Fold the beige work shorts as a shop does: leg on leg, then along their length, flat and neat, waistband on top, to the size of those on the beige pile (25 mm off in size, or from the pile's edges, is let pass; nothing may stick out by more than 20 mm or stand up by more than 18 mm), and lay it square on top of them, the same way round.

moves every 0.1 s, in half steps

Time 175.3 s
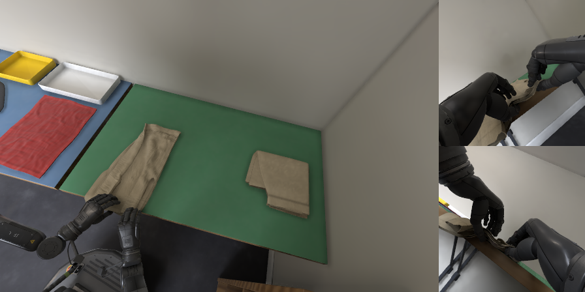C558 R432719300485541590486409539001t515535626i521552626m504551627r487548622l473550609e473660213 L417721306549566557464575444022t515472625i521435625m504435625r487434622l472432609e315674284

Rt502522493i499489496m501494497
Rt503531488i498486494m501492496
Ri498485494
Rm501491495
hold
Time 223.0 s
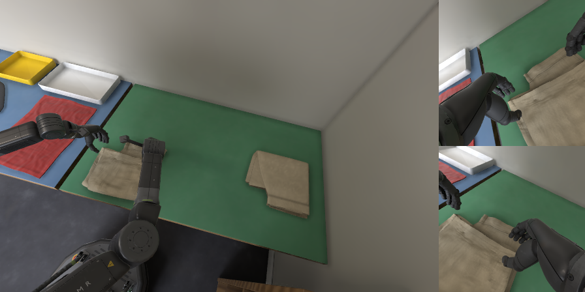C558 R440703358463592488508516598047t515516624i521578626m504578625r487578622l473580610e464643262 L391703366515597481476485404046t514484625i521423626m504422625r487422622l472420609e307659314

R499472496506500500500t500498500i500502500m500502500l500502500 L500472497506500500500t501501500i500498500m500499500r500498500l500498500
R499472496506500500500t500497500i500502500m500502500r500503500l500502500 L500472494506500500500t501503500i500497500m500497500r500497500l500497500
R499474490506500500500i500502500m500502500l500502500 L499474493506500500500
R498476486506500498500 L498474486506500498500i500498500r500498500l500498500
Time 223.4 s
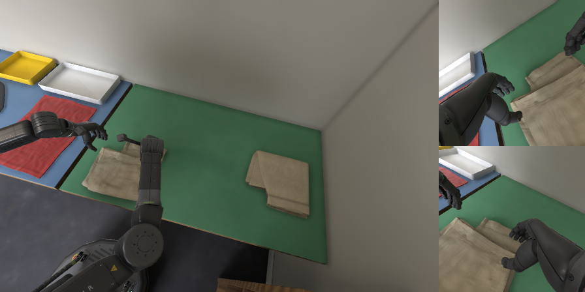C558 R440697357463592492508512599052t515513624i521580626m504580625r487581622l472583610e467643259 L391697366515598484476488404051t515486625i521420626m504420626r487419622l472417609e306659315

R497476479507500499500t500498500r500501500 L496474480506502498500t500502500i500498500m500498500
R495476473507500499500i500501500m500501500 L496476474507502499500m500499500
R495476467507502499500i500501500m500501500r500502500l500501500 L496476471507502499500m500499500r500499500l500499500
R494476466507502499500 L495478467507500499500t500501500i500499500
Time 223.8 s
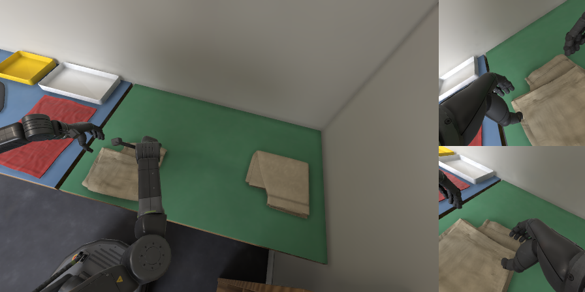C558 R439693352464593497509507599055t515512624i521582626m504582625r487582622l472584610e473643253 L390693361516598489475493404054t515488625i521418626m504418625r487418622l472416609e303659314

R494476463509500498500t500499500i500501500m500501500 L494476466509500498500t500501500m500499500r500498500
R493476461510500499500 L494476463509502498500
R493478461508500501500 L494478463509502498500
R496484474506500500500 L496486477
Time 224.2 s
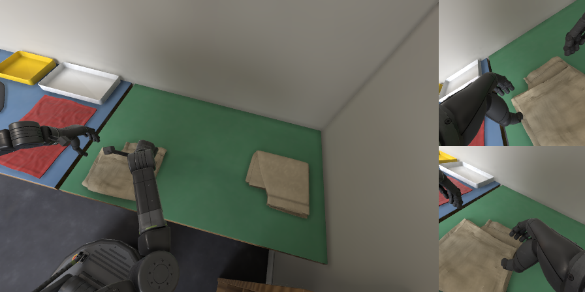C558 R438689345465594503509500600057t514511624i521582626m504583625r487583622l472585610e478644245 L389688355518598495474500403056t515489625i521418626m504417625r487416622l472415609e299660312

R498492489 L498494489
hold
hold
hold
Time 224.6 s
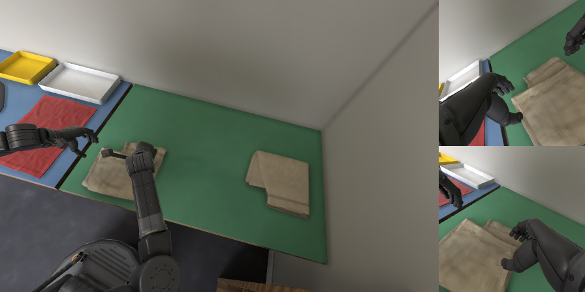C558 R438688344465594504509499600057t514511624i521582626m504583625r487583622l472585610e479644243 L389688354518598495474500403056t515489625i521418626m504417625r487416622l472415609e299660311

hold
hold
R499496496 L499496496
R498496494 L498496494501500502500e497494505
hold
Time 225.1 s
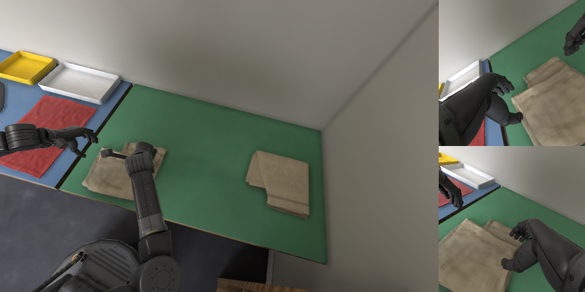C558 R438688344465594504509499600057t514511624i521582626m504583625r487583622l472585610e479644243 L389688353518598495474500403056t515489625i521418626m504417625r487416622l472415609e299660312

hold
hold
R496498490500506494500t501499500i500501500m500501500r500501500l500501500 L499498490503504500500t500501500i500499500m500499500l501499500
R494498481502512490500t501497500i500503500m500503500r500502500l500503500e506500489 L498500480506508500500t500503500i500497500m500497500r501498500l501497500
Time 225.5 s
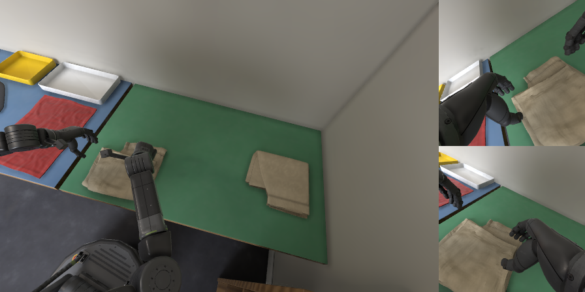C558 R438688344465594504509499600057t515511624i521582626m504583625r487583622l472585610e479645243 L388688353517598496474501404056t515489625i521418626m504417625r487416622l472415609e298660312

R491500471502518487500e508504482 L498500470508510501500
R489502467504520486500t500498500r500502500e505508482 L497500466511512501500r500498500l500498500
R488504465505522485500t500498500i500502500m500502500r500503500l501501500e498518483 L497504463511514501500t500502500i500498500m500498500r500498500l500499500
R487506464505524482500t500497500i500502500m500502500l500502499 L497506460513516499500t500503500i500497500m500497500r500497500l500498500
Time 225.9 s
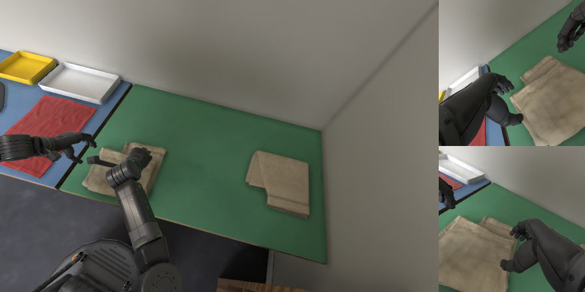C558 R436688338475596510522496597062t515508624i521585626m504585625r487586622l472588609e481646239 L388688347517599501466507406061t515491625i521415626m504415625r488414622l473411609e295661310

R486508459504526480500t500496500i500503500m500503500r500503500l500503499 L494510457514516501500t500504500i500496500m500497500r500496500l500498499
R486510457506528479500t500498500l500502499 L494512454514516501500l500498499
R486514457506528479500t500496500i500504500m500504500r500504500l500505498 L496514453516516500500t500504500i500497500m500496500r500496500l500496499
R486518457507526481500t500498500 L496518453516518500500i500497500l499494498
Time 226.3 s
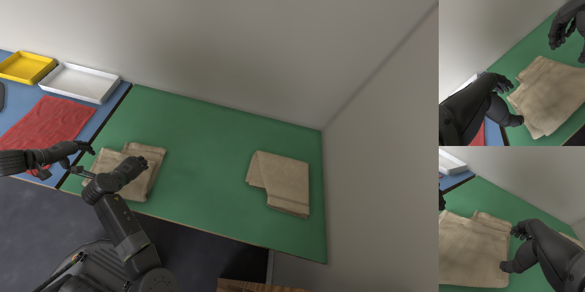C558 R434691329493598518541487590069t515505624i521589626m504589625r487589622l473589609e477653236 L387691338517598510455517412070t515496625i521411626m504411625r488410622l473412609e290663306

R484520458507524481500t500495500i500505500m500505500r500505500l499507498 L494520454516516500500t500505500i500496500m500495500r500496500l499493498
R486524459507524481500t500497500i500502500m500502500r500502500l499505498 L494524457516514500500
R485526462507522481500t500495500i500505500m500505500r501505500l499506497 L494528457516514497500t500505500i500495500m500496500r500495500l500496498
R490528464508520482500t500497500i500502500m500503500r501503500l500503499e473528497 L494528463514512498500m500497500
